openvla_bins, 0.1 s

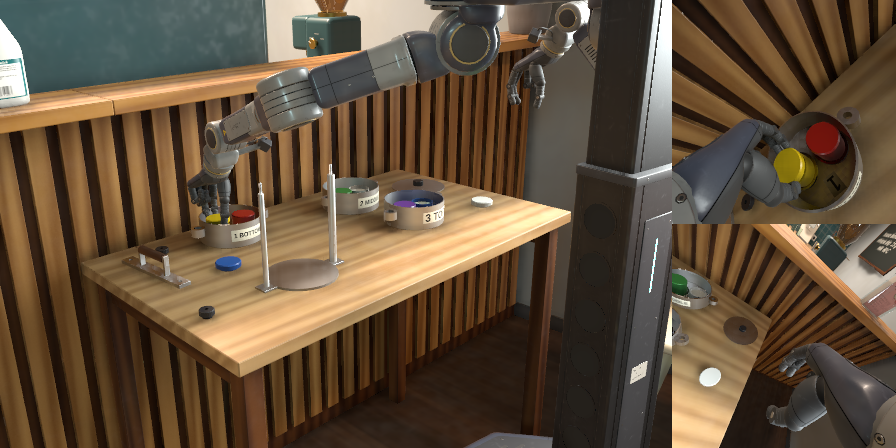R 472 -305 1752, 3 94 34, -56 -27 78, 53, tips 15 13 124, 24 81 125, 6 81 125, -10 40 66, -22 39 59. L -267 -17 1588, 3 94 34, 56 27 -79, 47, tips 15 -13 124, 24 -76 125, 6 -76 125, -10 -43 56, -22 -42 51. Base. Camera 579, -2 -94 -34

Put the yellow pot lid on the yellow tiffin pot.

128 128 128 128 128 128 140 128 128 128 128 128 128 128 128 128 128 128 128 128 128 128 128 131 129 128 128 128 87 128 128 128 128 128 128 128 128 128 128 128 128 128 128 128 128 128 128
